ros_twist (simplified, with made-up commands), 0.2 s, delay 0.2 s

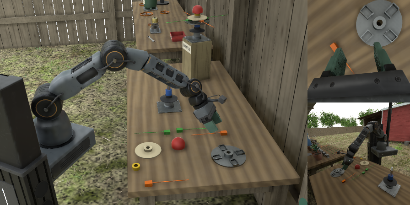R 399 -563 99, 4 -57 -82, -100 -9 1, 60. Base. Camera -745 -894 848, 77 42 -48, 45 -89 -4

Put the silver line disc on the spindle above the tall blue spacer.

twist: {linear: {x: -0.096, y: -0.105, z: -0.007}, angular: {x: 0.04, y: -0.03, z: -0.05}}
gripper: {position: 0.060}
cmd_vel: {linear: {x: 0.000, y: 0.000}, angular: {z: 0.00}}
